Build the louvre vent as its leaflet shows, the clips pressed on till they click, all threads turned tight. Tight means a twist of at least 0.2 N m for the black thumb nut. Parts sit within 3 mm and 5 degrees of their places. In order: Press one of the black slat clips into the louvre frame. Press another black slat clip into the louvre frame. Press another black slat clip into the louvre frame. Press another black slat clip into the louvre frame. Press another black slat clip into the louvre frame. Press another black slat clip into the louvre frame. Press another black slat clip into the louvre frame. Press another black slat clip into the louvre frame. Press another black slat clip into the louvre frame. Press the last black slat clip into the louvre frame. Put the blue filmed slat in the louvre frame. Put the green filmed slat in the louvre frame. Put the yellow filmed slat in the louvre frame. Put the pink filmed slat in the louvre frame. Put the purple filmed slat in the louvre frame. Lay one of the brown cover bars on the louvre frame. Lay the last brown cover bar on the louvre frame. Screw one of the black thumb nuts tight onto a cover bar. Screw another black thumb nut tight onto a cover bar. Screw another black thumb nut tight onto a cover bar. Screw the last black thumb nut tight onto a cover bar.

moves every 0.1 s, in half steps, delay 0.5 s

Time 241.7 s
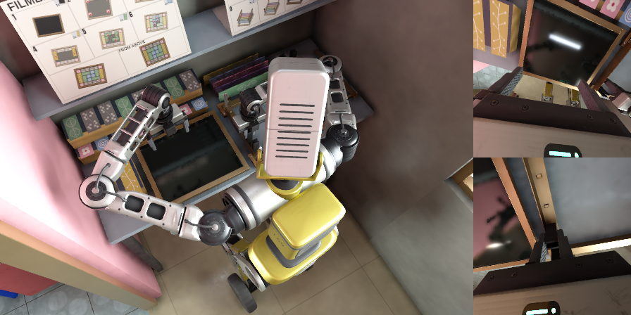C563 R508790424499600500588501547022e574734452 L443750396500600500583500556110e411707333

R500496500
hold
hold
hold
R500496500500500500517
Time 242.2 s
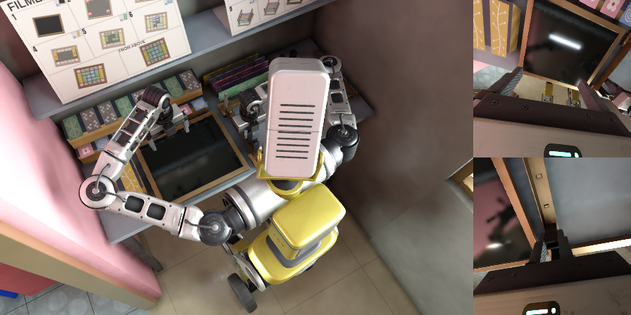C563 R508790424500600500588500547022e574735452 L443751396500600500583500556110e411708333

hold
hold
hold
hold
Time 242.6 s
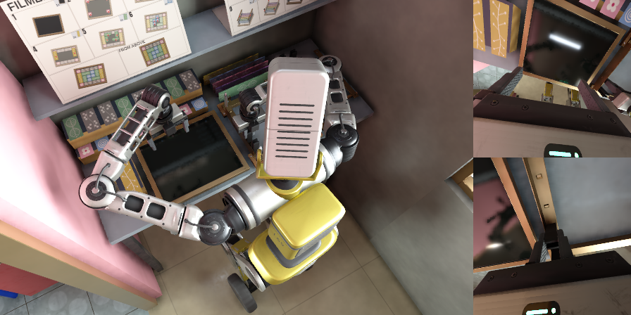C563 R508790424500600500588500547022e574735452 L443750397500600500583500556110e411708333

hold
R500478500
R500452500e496470502
R502424505e501456502
R510408513e512452501
R527416536503500501500
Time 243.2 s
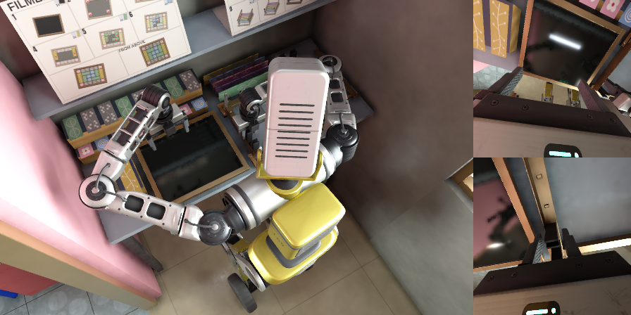C563 R508790424500600500588500547039e574734452 L443750397500600500583500556110e411708333

R544440561505500502500
R557476580505500502500
R562502591505500502500
R564520592505500502500
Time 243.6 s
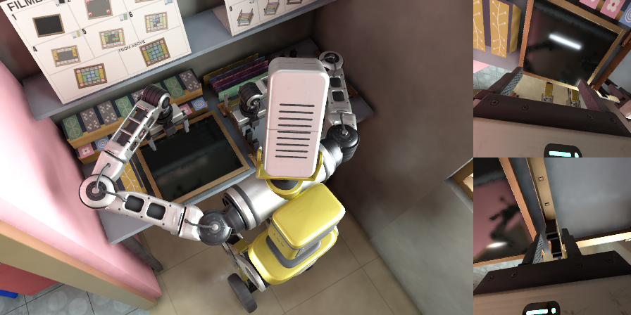C563 R508781424500600500588500547039e574729453 L443750397500600500583500556110e411708333

R564522592505500502500
R566524591505500502500
R564524592505500502500
R564524592507500501500
